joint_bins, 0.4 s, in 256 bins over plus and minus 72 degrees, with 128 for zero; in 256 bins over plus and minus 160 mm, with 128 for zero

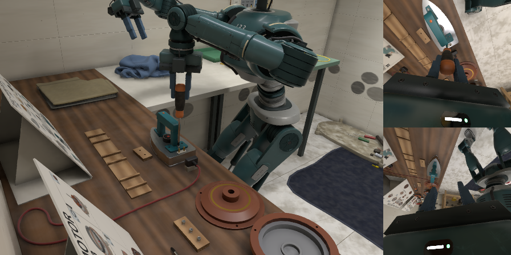R joints 101 13 -72 61 -57 102 95, 474 9 316, -33 44 -83, -60 -78 -17, 50. L joints 121 72 -102 117 -74 102 -63, 369 325 220, 0 1 -100, -95 31 0, 28. Torso joints 353. Base. Camera 494 1134 558, -17 -86 -48, -98 17 4

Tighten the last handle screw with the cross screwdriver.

128 128 128 128 128 128 128 116 124 128 131 127 127 129 49 18 129 128 128 128
